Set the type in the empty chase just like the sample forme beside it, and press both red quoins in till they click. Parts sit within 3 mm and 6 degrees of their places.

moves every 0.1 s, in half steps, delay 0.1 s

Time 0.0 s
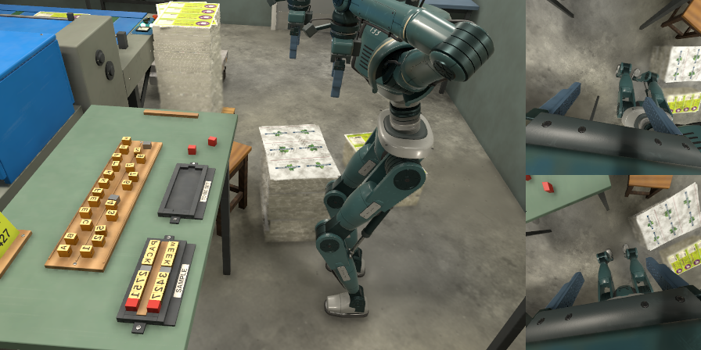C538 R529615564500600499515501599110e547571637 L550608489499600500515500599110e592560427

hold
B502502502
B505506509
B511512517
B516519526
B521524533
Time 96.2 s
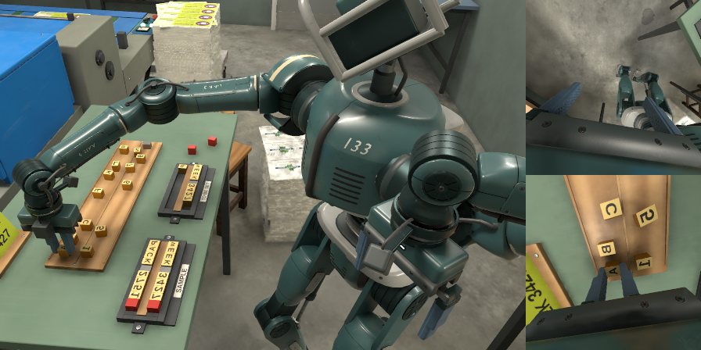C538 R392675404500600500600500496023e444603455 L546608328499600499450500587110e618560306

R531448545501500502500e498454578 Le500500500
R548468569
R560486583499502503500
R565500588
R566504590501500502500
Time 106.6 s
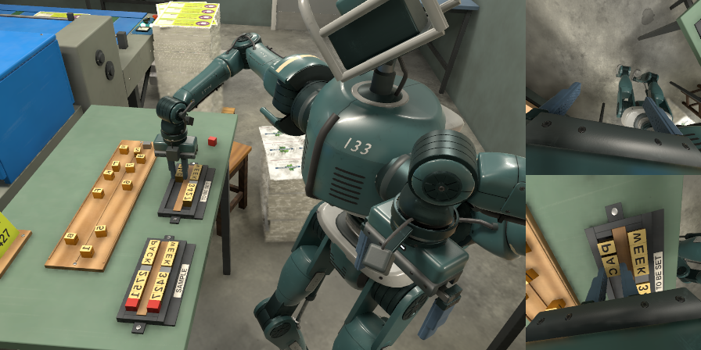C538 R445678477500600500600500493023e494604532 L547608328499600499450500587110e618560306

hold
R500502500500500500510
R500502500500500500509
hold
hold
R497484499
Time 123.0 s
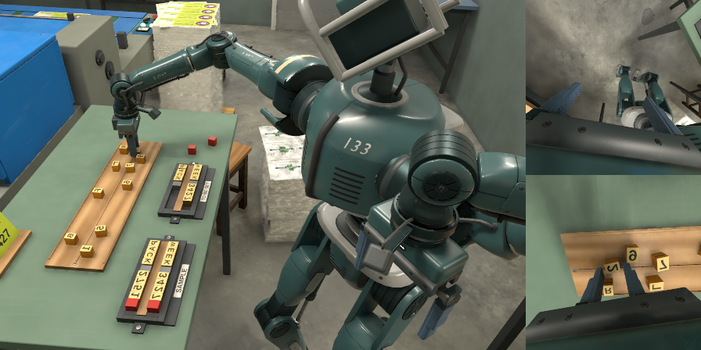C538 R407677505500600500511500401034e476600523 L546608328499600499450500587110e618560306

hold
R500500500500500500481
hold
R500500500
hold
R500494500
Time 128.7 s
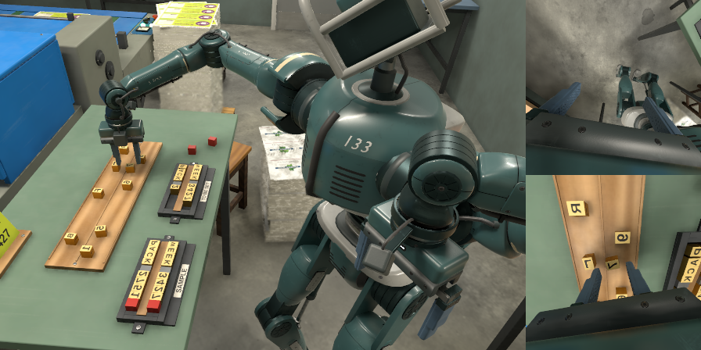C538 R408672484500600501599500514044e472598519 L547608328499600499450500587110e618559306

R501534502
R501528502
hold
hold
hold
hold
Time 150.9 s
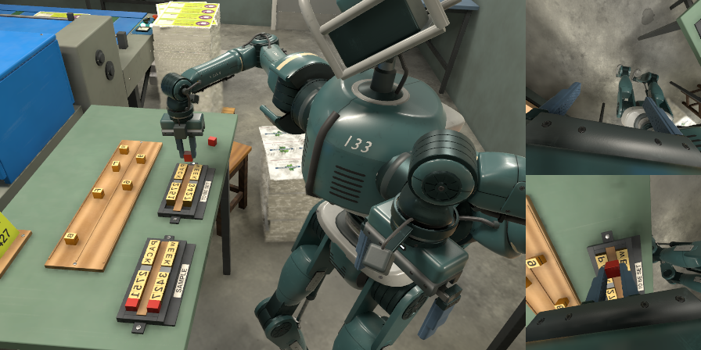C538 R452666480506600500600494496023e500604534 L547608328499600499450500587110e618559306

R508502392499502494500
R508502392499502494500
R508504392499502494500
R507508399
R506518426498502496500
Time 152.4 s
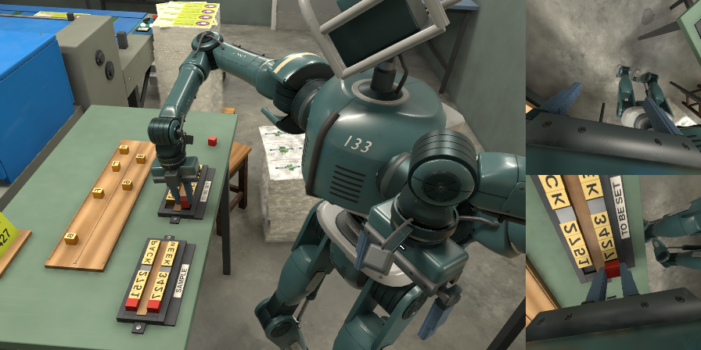C538 R455675446513599499599487494023e468598515 L546608328499600499450500587110e618559306

R496508502501500502500
R500510500501500511500
R502512499501500520500
R502510499502500517500
R502506499501500511500
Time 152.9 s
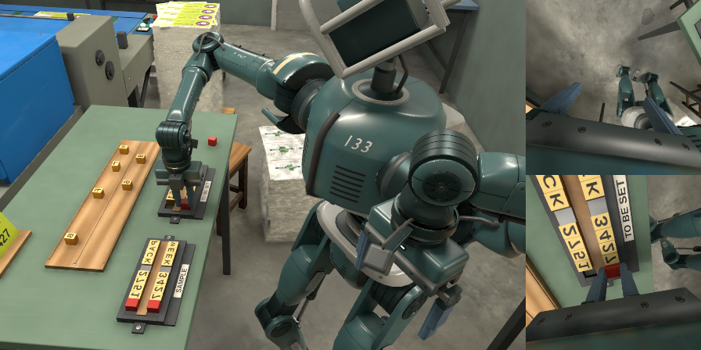C538 R455677446503600500600497494023e468599516 L547608328499600499450500587110e618559306

R502504499
hold
hold
R500506500
R500514500
R500518500
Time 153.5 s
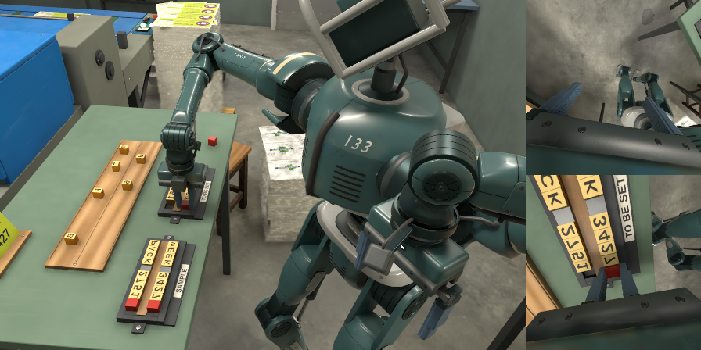C538 R455679446500600501600500494023e468599516 L547608328499600499450500587110e618559306

R500522500
R500524500
R501526502
R501528502
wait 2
R500516500500500500500
R500506500
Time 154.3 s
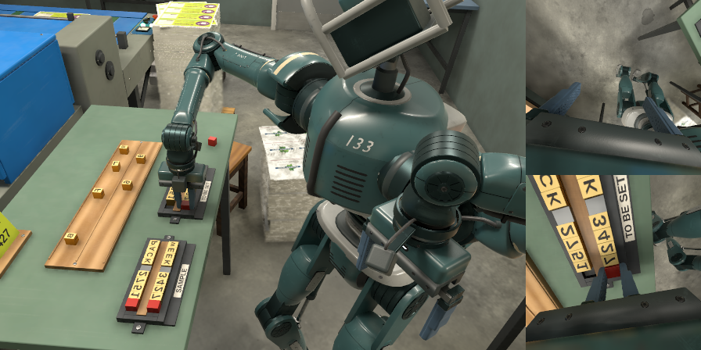C538 R455679446500600500600501494023e468599516 L547608328499600499450500587110e618559306

R500502500
R500498500
hold
hold
R500498500500500500510
R500498500500500500509
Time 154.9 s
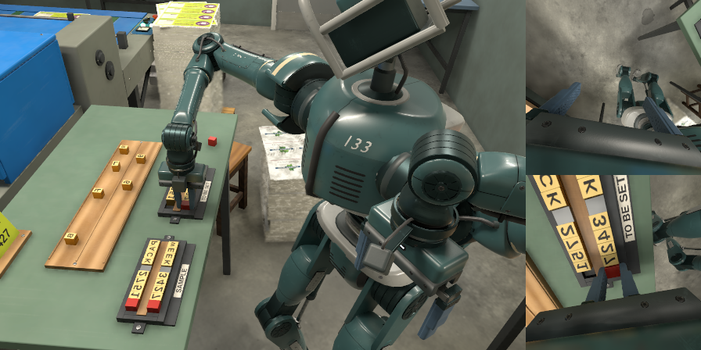C538 R455679446500600500600500494023e468600516 L546608328499600499450500587110e618559306

hold
hold
R499486503
R499462507
R504456529500502500512
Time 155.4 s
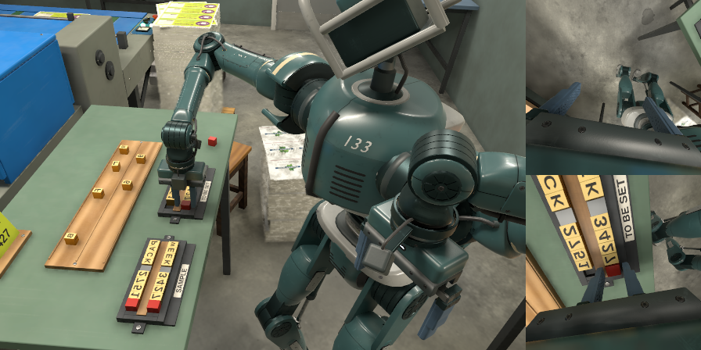C538 R455674447499600500600501494032e470599518 L546608328499600499450500587110e618559306

R510470565500506500500
R510488592500510500500
R511496601500510500500e616524561
R513500602502508499500
R512500600499508498500
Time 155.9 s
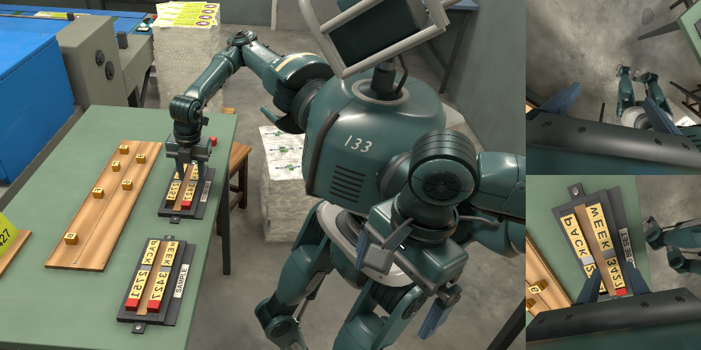C538 R457670467499600500599501487044e490602530 L547608328499600499450500587110e618559306

R512500603500510500500
R512500603500510500500e602514514
R512500603502510499500e595510508
R511498601502510499500e583502503
R511498601502510499500e572502498
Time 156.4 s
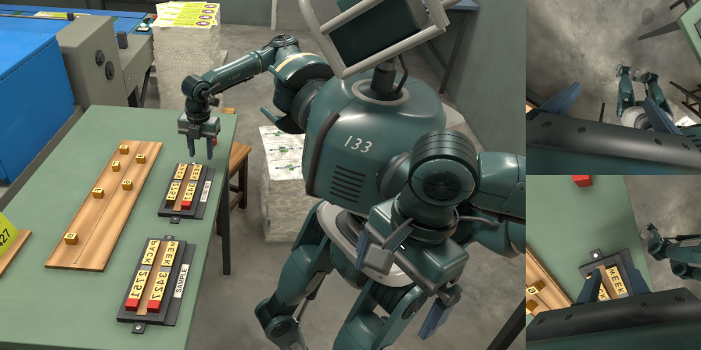C538 R460670495500600500598500478044e520606537 L547608328499600499450500587110e618559306

R512500603500510500500
R511502601500510500500
R511502601502508499500e540498495
R508510584502508499500e527506495
R505524556
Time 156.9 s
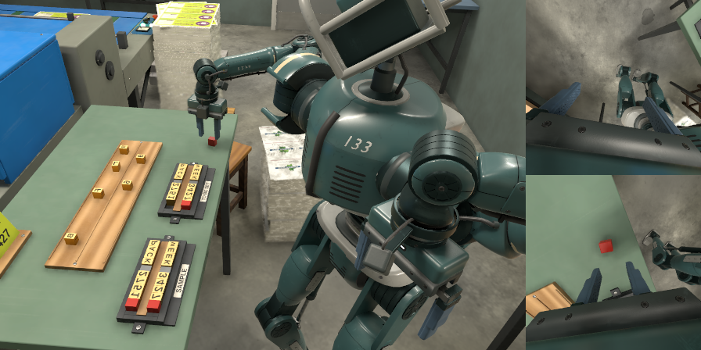C538 R463670522500600500595500470044e536606536 L547608328499600499450500587110e618559306

R503526530501502502500
R502516512
hold
hold
hold
R499510498
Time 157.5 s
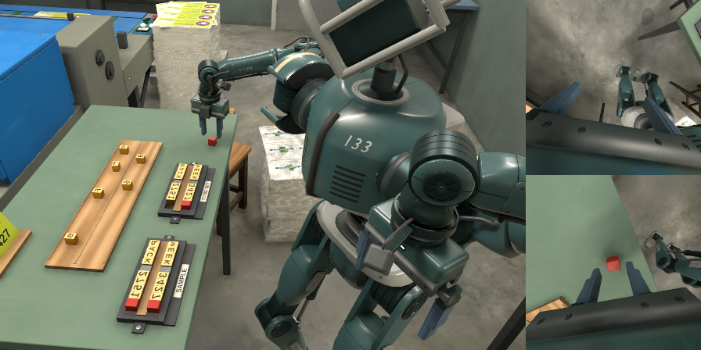C538 R464674528500600500595500468044e538606535 L547608328499600499450500587110e618559306

R501522497500500500492
R502526499
R500522500
R500512500
R500504500
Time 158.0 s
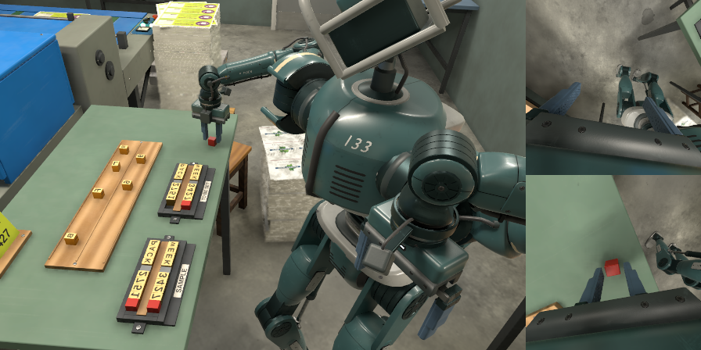C538 R464679528500600500595500468036e537607535 L547608328499600499450500587110e618559306

hold
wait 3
R500500500500500500479
hold
hold
hold
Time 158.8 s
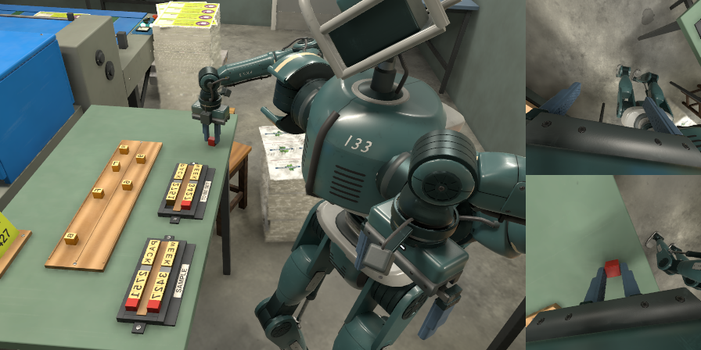C538 R464680528500600500595500468023e537607535 L547608328499600499450500587110e618559306

hold
hold
R500484500
R499456498e506496499
R496438484e504494500
R489434458500496500500e490490503
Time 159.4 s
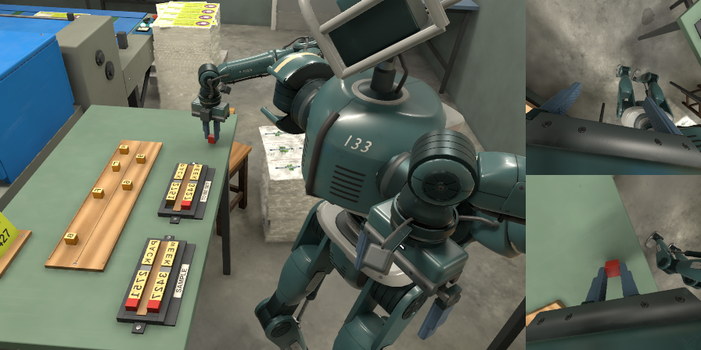C538 R464675528500600500595501468023e538606535 L546608328499600499450500587110e618559306

R481452431501492502500e473492505
R477478406502490504500e458498506
R473496394500490504500e442504506
R473502390500490504500e428504505
R473504390500490504500
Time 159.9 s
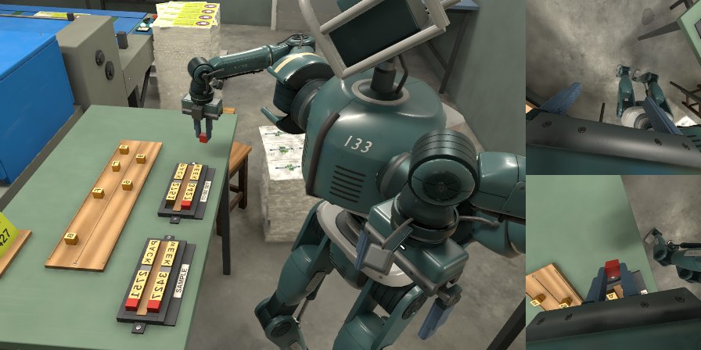C538 R458665505497600501597503475023e525605537 L547608328499600499450500587110e618559306

R473502390500490504500
R471502391500490504500
R471502391500490504500
R473502390500490504500
R474502392500490504500
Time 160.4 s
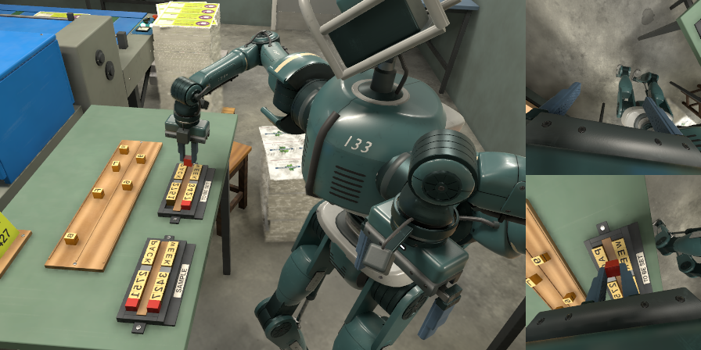C538 R451666478493600502598507484023e503603535 L547608328499600499450500587110e618559306

R474502392498490505500
R472502392498490505500
R477512410500492504500
R484526440499494503500
R493528470e465496473
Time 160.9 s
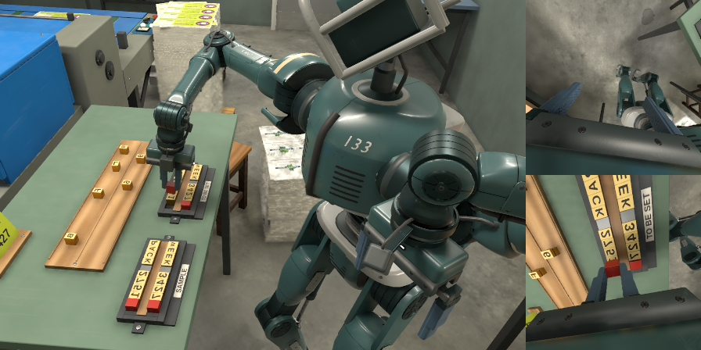C538 R445667450489599501599511493023e472599520 L546608328499600499450500587110e618559306

Re487496489
R499502498
hold
hold
R501508502
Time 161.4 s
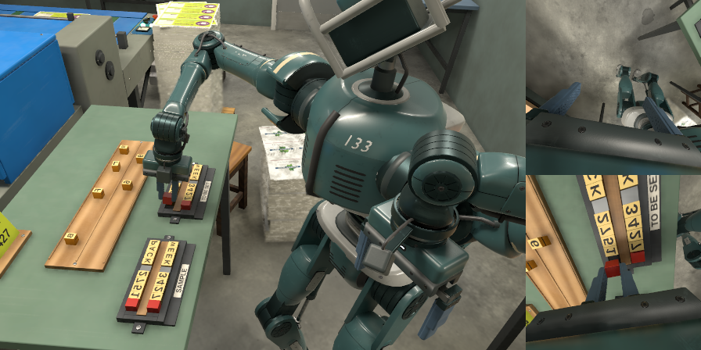C538 R444671445489599500599511494023e468598516 L547608328499600499450500587110e618559306

R501516502501500502500
R501520506
R500516509
R502512508
R504508503501500497500
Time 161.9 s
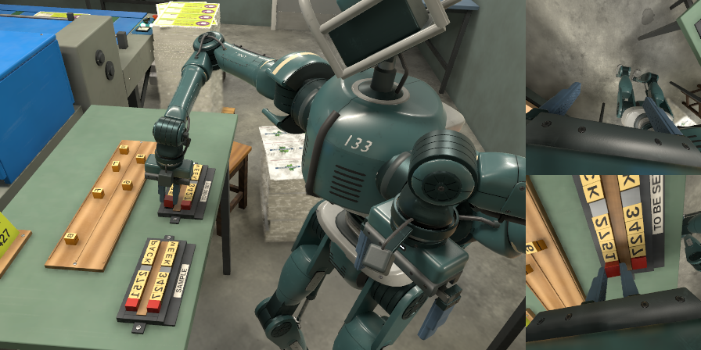C538 R444675447488599501599512494023e469599516 L547608328499600499450500587110e618559306

R502508499501500488500
R496510497499500480500
R496512497498500483500
R497510499500500491500
hold
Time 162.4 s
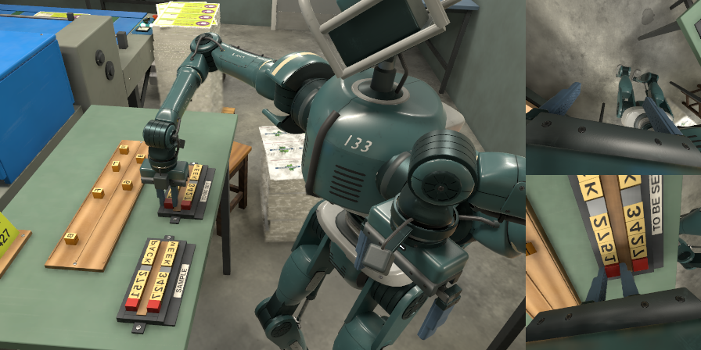C538 R444678447500600500600500494023e467599514 L546608328499600499450500587110e618559306

hold
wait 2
R500508500
R500514500
R500518500
R498524501
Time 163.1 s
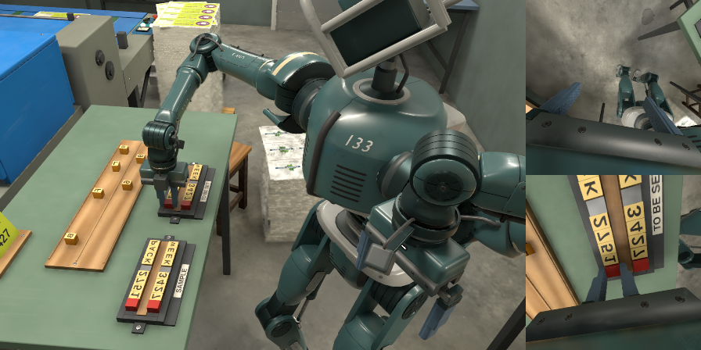C538 R444678447499600501600501494023e466599514 L547608328499600499450500587110e618559306

R498526501
R498528501
hold
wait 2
R500518500
R500508500500500500500
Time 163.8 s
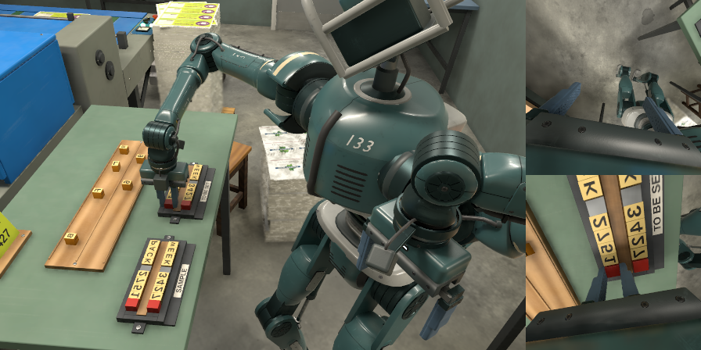C538 R444678447499600500600501494023e466599514 L547608328499600499450500587110e618559306

R500502500
R500498500
hold
hold
R500498500500500500510
R500498500500500500509
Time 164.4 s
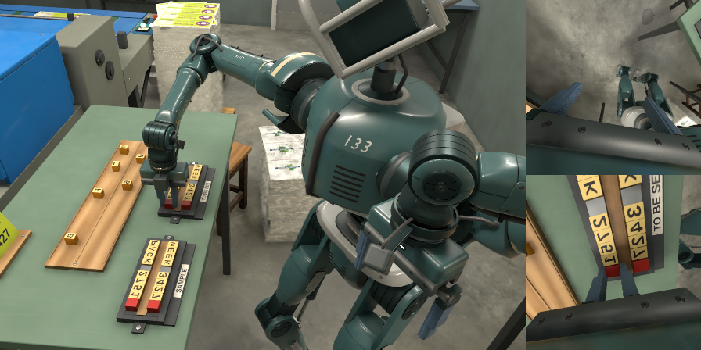C538 R444678447499600500600501494023e467600514 L546608328499600499450500587110e618559306

hold
hold
R500488500
R500466500
R503442501500500500516
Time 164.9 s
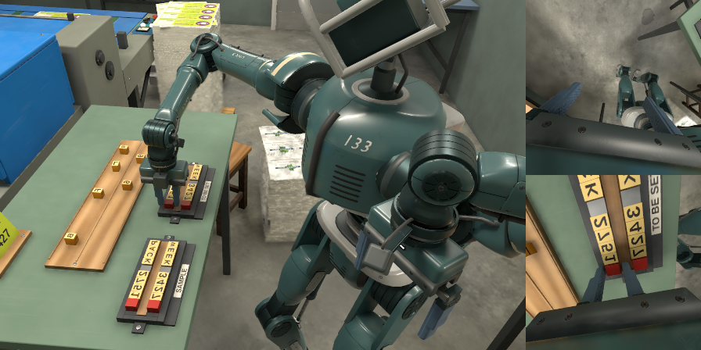C538 R444674447499600500600501494032e467599515 L546608328499600499450500587110e618559306

R505424502
R517418507500500500530
R534422513
R549430519502500499528
R555438523
